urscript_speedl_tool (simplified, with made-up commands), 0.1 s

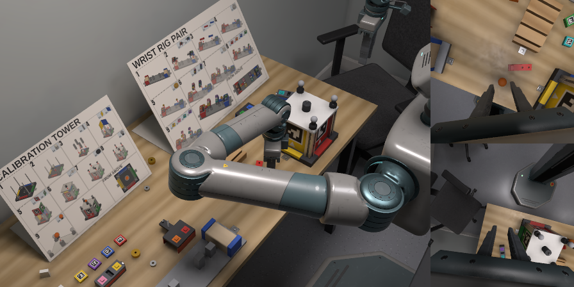R 464 1018 1380, -1 100 0, -53 0 -85, 32. L 138 1203 1047, 0 100 0, 11 0 99, 46. Base. Camera 1275, -2 71 70, 100 3 0

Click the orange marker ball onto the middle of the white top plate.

right: speedl(in_tool([0.000, 0.000, 0.000, 0.00, 0.00, 0.00]), a=5)
right: rq_move(191)
left: speedl(in_tool([0.007, 0.002, 0.087, 0.00, 0.00, 0.00]), a=5)
left: rq_move(164)
set_base([0.000, 0.000, 0.00])
